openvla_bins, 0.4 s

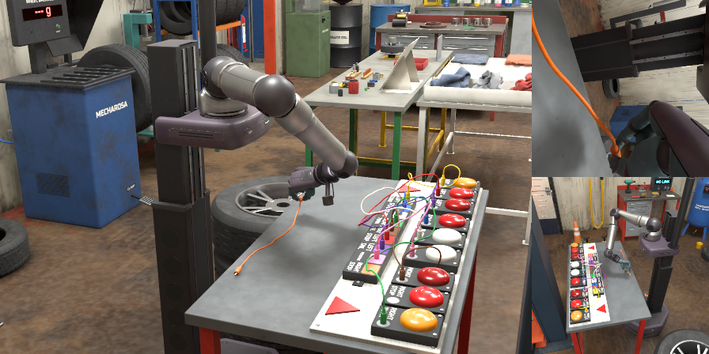R 106 64 1962, 3 50 86, -98 -15 12, 0, tips 12 36 124, 16 58 126, 7 45 63, -10 43 56, -22 42 51. Base. Camera 764, -2 -94 -33

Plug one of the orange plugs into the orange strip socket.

140 136 71 93 84 109 1 128 129 127 129 127 127 128 128 128 128 128 128 128 128 128 128 128 128
